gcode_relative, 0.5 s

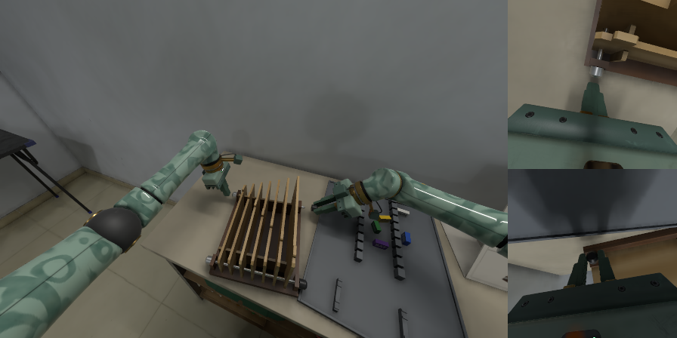R 525 -214 830, 15 68 -71, -98 22 0, 21. L 597 101 824, -5 -23 -97, -97 22 0, 0. Base. Head 0 42. Camera 174 0 1320, 74 0 -67, 0 -100 0

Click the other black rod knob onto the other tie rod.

T1 G91 G1 X3.4 Y14.2 Z-4.7 A0.0 B0.0 C0.0 S0.0
T2 G91 G1 X-2.5 Y-7.3 Z0.3
